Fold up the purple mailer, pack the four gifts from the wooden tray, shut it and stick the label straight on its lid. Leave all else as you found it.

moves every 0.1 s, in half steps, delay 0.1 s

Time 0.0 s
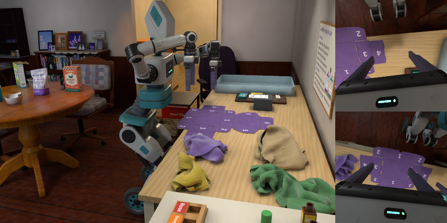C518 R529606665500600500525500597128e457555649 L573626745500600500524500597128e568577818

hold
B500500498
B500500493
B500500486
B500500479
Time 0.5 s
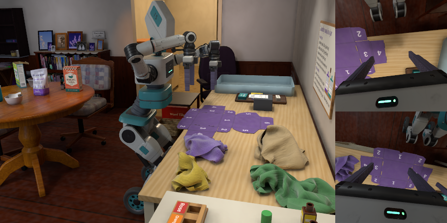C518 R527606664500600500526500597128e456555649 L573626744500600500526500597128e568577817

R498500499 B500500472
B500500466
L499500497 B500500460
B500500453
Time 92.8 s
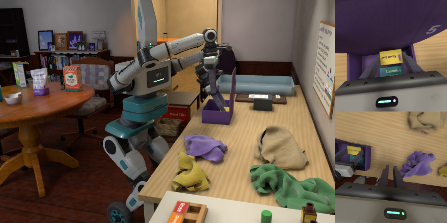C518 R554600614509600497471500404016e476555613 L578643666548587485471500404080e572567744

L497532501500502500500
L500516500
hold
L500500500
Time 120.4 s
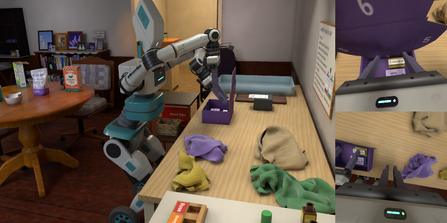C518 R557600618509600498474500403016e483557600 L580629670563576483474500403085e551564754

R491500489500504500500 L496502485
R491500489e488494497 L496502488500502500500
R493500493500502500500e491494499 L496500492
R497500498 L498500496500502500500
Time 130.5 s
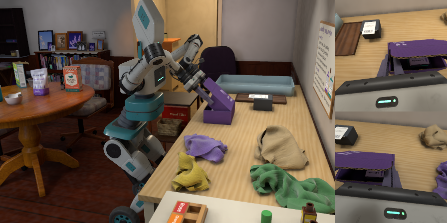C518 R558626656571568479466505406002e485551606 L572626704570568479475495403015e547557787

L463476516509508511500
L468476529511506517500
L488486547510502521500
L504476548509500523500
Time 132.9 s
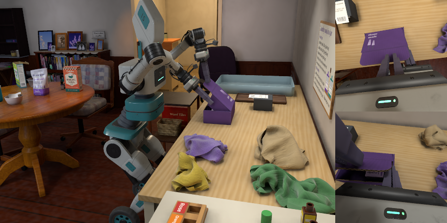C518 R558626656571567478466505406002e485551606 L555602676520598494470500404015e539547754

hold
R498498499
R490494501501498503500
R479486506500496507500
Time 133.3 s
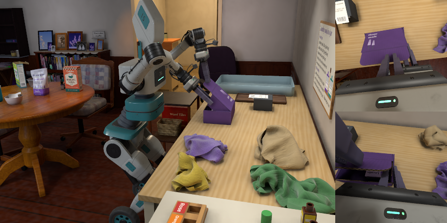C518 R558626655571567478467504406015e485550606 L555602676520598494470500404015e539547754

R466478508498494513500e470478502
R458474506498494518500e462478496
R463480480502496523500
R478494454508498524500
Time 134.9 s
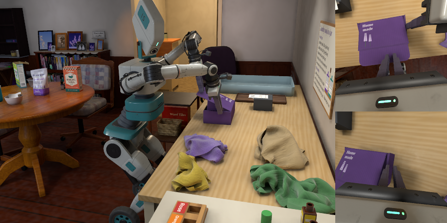C518 R568637645526593527473534410015e483571592 L546618678521598494470500404015e541549757

R500526500 L481576507
L488576504
R498524499 L489572502
L489566502
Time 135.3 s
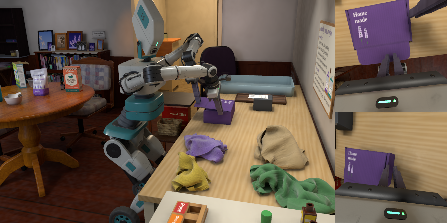C518 R568637646528592528473536411015e483572592 L541634680521598494471500404015e544553756

L493560503
L493558503501500503500
L489554505
L488540504
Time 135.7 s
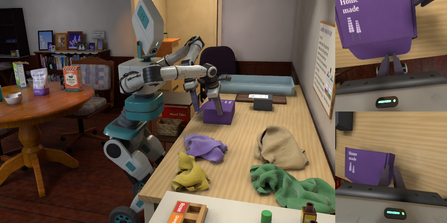C518 R568637646528592528473536411015e483572592 L539646680521598494471500404015e546557754

L503514499
L523488494
L534472489
L537468488
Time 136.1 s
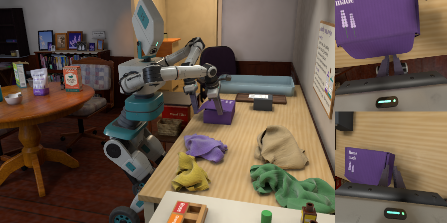C518 R568637646528592528473536411015e483572592 L540647681519598494470500404015e547559753

R498524499497500505500 L537462488
L535458487
L534458489
L531462489
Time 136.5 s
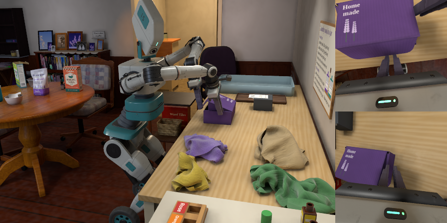C518 R568637646528592529473536411015e483572592 L545640679519598494471500404015e547558754

L534472489
L535488487
L525504490
L515514496
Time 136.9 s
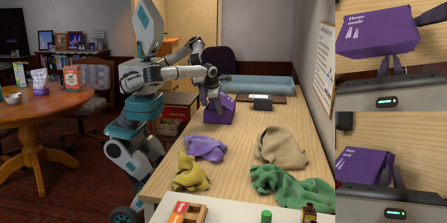C518 R568637646528592529473536411015e483572592 L551636677519598494471500404015e547557754

L508512498
hold
hold
R498510496
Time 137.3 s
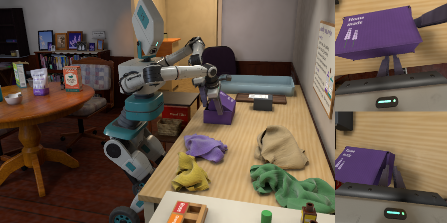C518 R568637646528592529473536411015e483572592 L552637677520598494470500404015e547558754

R496492495
R497462493e493474507
R502434494 Le498496499
R511438505501500503500
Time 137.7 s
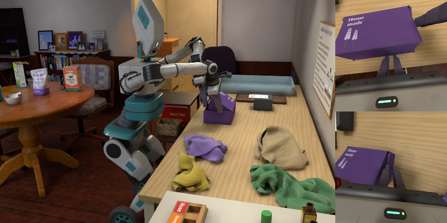C518 R568631645527592528473535410015e482570593 L552637677520598494471500404015e547558754

R523458520502498504500
R535478538503496507500
R543490550506496509500
R548496554506496509500
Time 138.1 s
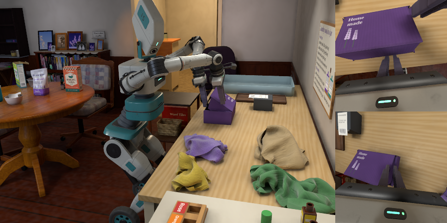C518 R573623651522593530473535410015e488566598 L552637677520598494471500404015e546557754

R543500550506496509500
R525510538
R505520525503500502500
R489522512502500501500
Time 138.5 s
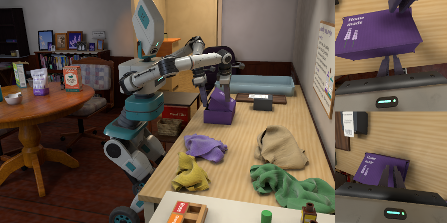C518 R580624660516593534473537411015e500567608 L552637677520598494471500404015e546557754

R483522508
R482522505
R479526506 L503506499
R485526504 L493496503
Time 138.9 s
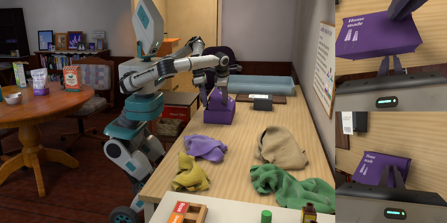C518 R577627662517592534473538411014e498567606 L552637677520598494471500404015e547557754

R492522502 L481484507
R497518501 L475466510
R494526501 L473450508
R497532501 L488442511502504497500
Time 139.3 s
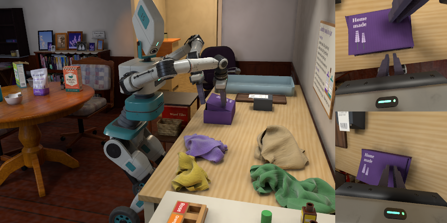C518 R575631663516593534473537411015e498568605 L547632678520598494471500404015e545555755

R498528499 L508442517506510492500
R500518500 L533462529513522484500
R500508500 L557484540520532477500
R500494500 L567494547523536472500
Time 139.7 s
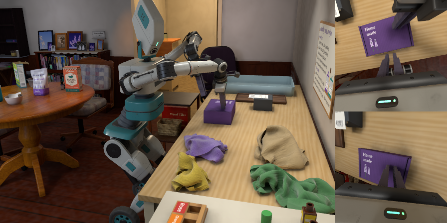C518 R575634663516593534473538411014e498570604 L551622683528596497460509409015e542550759

R499480497 L569496548523538469500
R497460491498500499500 L569496548523538469500
R489448481497502498500 L569496548523538469500
R477452456492502497500 L569498548523538469500
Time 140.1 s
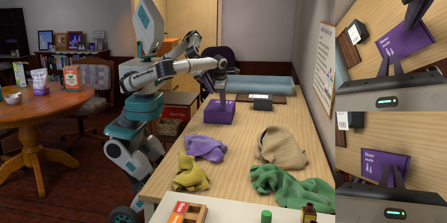C518 R574628661516593533473537411015e497568604 L567621694549587502441535428015e542548765

R463462432488502497500e448474473 L572500547523538469500e496496545
R457466421486502496500 L572504547523538469500
R453464419486502496500 L572506547523538469500
R454466417485502497500 L575512550522538471500
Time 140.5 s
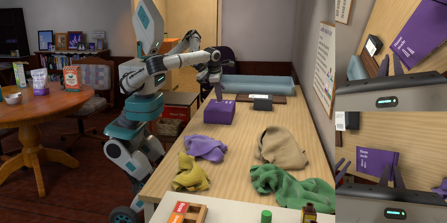C518 R566619647520595525472530409015e487563598 L582621704568573498434560455015e542548775

R457468421487502498500 L577516551522538471500
R465474436488502499500 L577518551523538469500
R475482455491502499500 L576522548523538469500
R487492477 L576524548523538469500e510572590
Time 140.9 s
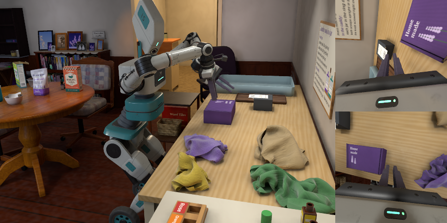C518 R557613631523596516471522407015e475562592 L599625715581557487441580485015e544553790

L573522549522536471500e506598603
L560518540515528477500e496586589
R500500500 L542510528512520482500e491558557
L522504514507512490500e493530529
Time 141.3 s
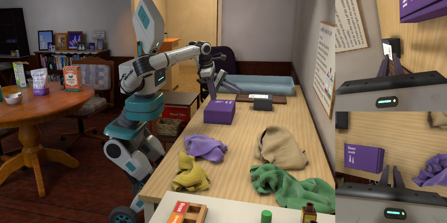C518 R556612630523596515471521407015e473563591 L614629724586544474457590510015e544570810

L507502504502504497500
hold
hold
hold
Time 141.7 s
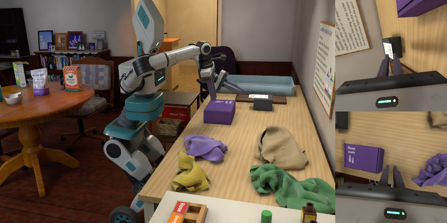C518 R556612629523596515471521407015e473562591 L615630726586542472460591513015e543574813

R502500501500500500485 L512506496500498500515e508514496
L524514492e513526494
L529520493
L529516493
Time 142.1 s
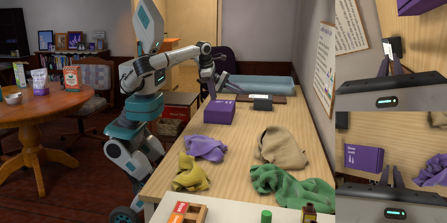C518 R556612629523596515471521407015e473562591 L619632725586542473460591513023e545577812

L530510491500498500500
L534506489
L535502487
L533498490
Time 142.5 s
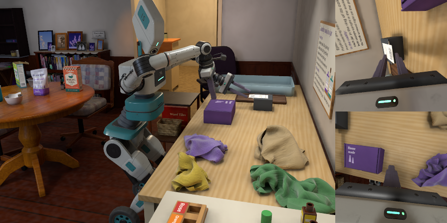C518 R556612629523596515471521407000e473562591 L626634722587542474460591513030e548579808

L521498494
hold
hold
hold
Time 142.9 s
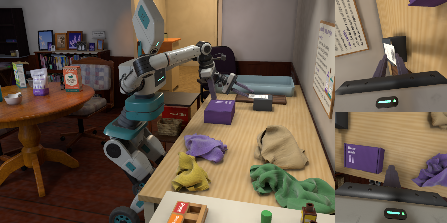C518 R556612629523596515471521407000e473562591 L629634721587542474460591513030e549579806

L500500500500500500470
hold
hold
hold
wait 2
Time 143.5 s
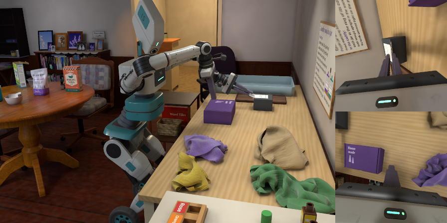C518 R556612629523596515471521407000e473562591 L629634721587542474460591513000e549579806

L500494500
L500484500
L499468502e492480504
L499454502e488472507
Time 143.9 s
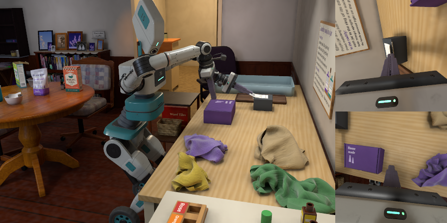C518 R556612629523596515471521407000e473562591 L630632721587542474460591513000e549578806

L500446500e488470504
L500446500e487472506
L493450496e489474502
L483456486e493476496
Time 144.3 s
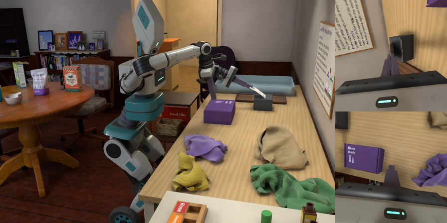C518 R556612629523596515471521407000e473563591 L629621721587542473460591513000e546572807

L462470467e501480484
L438486449e508482469
L421498438e512478453
L417498433e514474442
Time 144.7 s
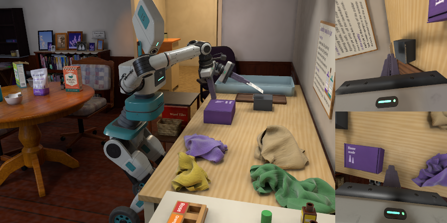C518 R556612629523596515471521407000e473562591 L621615715587542473460591513000e546568804

L417500433e514476435
L417500433e514478425
L416502435e510478420
L416500435e506478415
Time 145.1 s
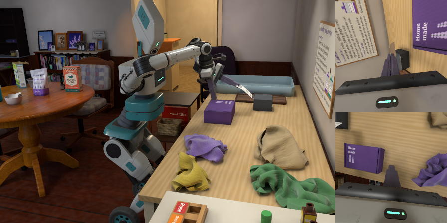C518 R556612629523596515471521407000e473562591 L602614700587542474460591513000e549562789

L417500433e500482409
L417500433e495484406
L417500433e489488404
L417500433e483490402
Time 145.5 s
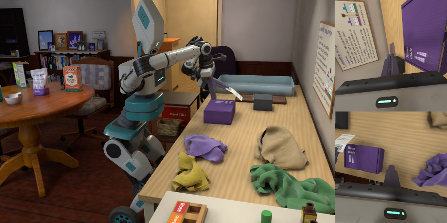C518 R556612629523596515471521407000e473562591 L584614686587542474460591513000e549558769

L426502441
L445500456
L466500475
R500500500
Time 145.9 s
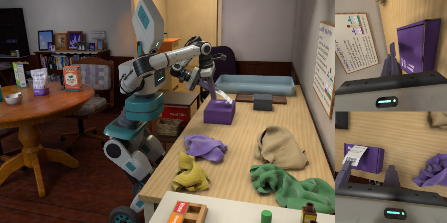C518 R556612629523596515471521407000e473562591 L568614674587542474460591513000e545557751

L498500499
hold
hold
L503518499
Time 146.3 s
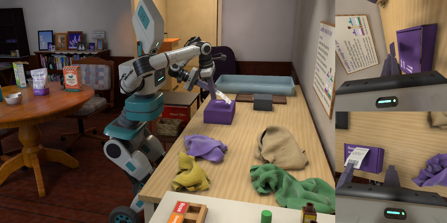C518 R556612629523596515471521407000e473562591 L566614672587542474460591513000e545557749

L504534498498496499500
L499538497
L496534499
L491532503
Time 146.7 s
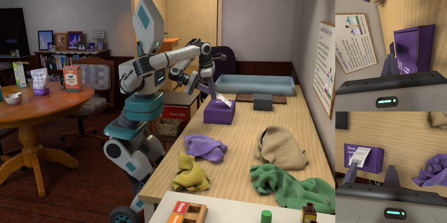C518 R556612629523596515471521407000e473562591 L566620672587542475460591511000e545560746

L485532504
L485530504
L488530504
L492528502
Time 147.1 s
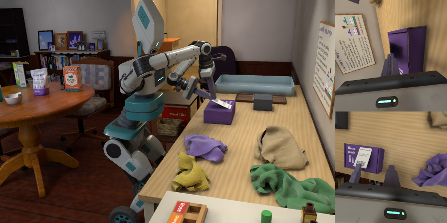C518 R556612629523596515471521407000e473562591 L564627673587542475460591511000e546563742

L494524501
L496516502
hold
hold
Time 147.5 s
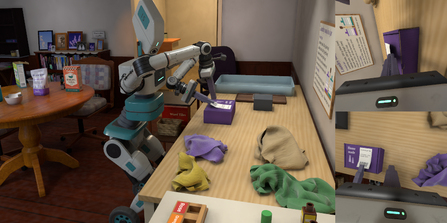C518 R556612629523596515471521407000e473562591 L562632673587542475460591511000e546566740

hold
L500498500502500501514
L500496500
L500496500500500500500
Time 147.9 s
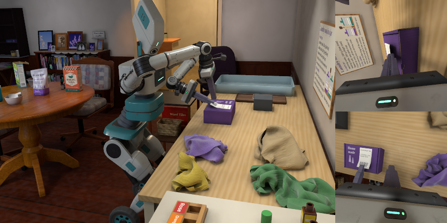C518 R556612629523596515471521407000e473562591 L562632673587542475460591512000e546566740

R501500503 L500496500
R512506515497500501500
R525514531495498504500e534482525 L499500502501500503500
R542522549491498506500 L489500505503500514500
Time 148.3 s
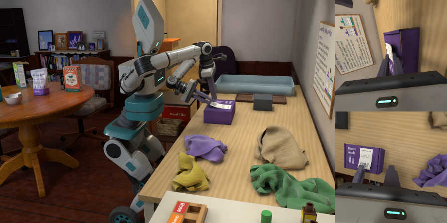C518 R558613632522597514471520406000e474562592 L562631673587542475459591512014e546566740

R552528566491498506500 L478500507508500524500
R557532574491500506500 L471500507509500530500
R560532573489500505500 L468500508509502530500
R560530573489498505500 L461500512508516524500
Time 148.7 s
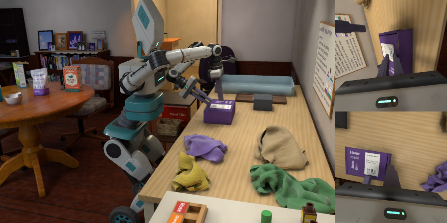C518 R569619646516598507471512405000e490558604 L557631675578559477444581516014e547565745

R560530573489498505500 L453500517507528519500
R558530572489498505500 L452506518506534513500
R552532566491498506500 L460516514503530509500
R537540546493500503500 L481536507503518507500
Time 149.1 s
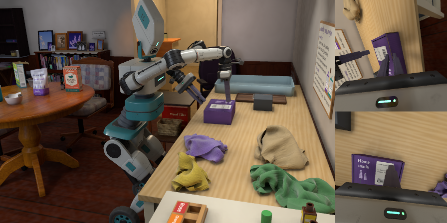C518 R582626662511599499472502404000e507560623 L548632678564569466439572533014e550564755

R521548523497500501500 L501550498
R509540508 L512550496
R501528503 L518536495e505514496
R485514504 L512518496
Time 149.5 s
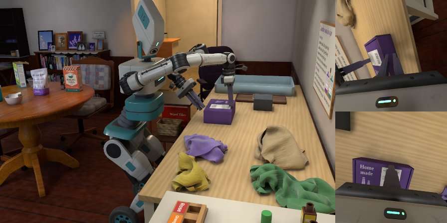C518 R586635667510600497472500404000e514566632 L548642678560571464439571536014e553569757

R470508506e485482483
R460508510
R457508510499500502500
R456508512
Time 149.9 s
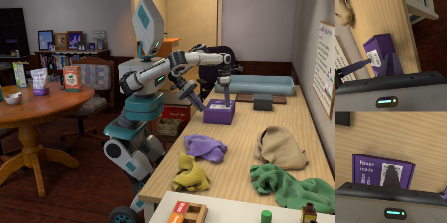C518 R581635668511599497472500404000e512563629 L549643678560571464439571536014e553570757

R456508512
R456508512
R459508511
R459508511
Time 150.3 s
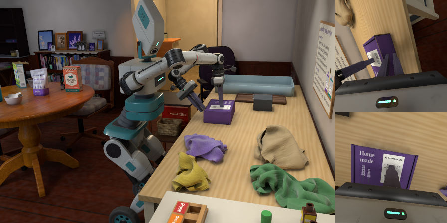C518 R573636671511599497472500404000e508560626 L548643678560571464439570536014e553570757

R456508512
R456508512
R460506510
R471506507
